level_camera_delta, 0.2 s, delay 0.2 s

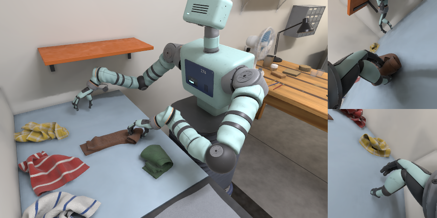R -412 573 897, -11 99 -8, -82 -14 -56, 53, tips 12 7 104, 18 72 105, 3 72 105. L -104 594 710, -33 94 6, 93 33 -16, 34, tips 13 -18 104, 18 -63 105, 3 -66 105. Base. Camera 1414, 2 53 85, 100 -3 0

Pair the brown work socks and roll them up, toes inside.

R500500500500500500501t500500500i500500500m500500500 L496501501500500503479t501488498i499509499m500508500 B500500500
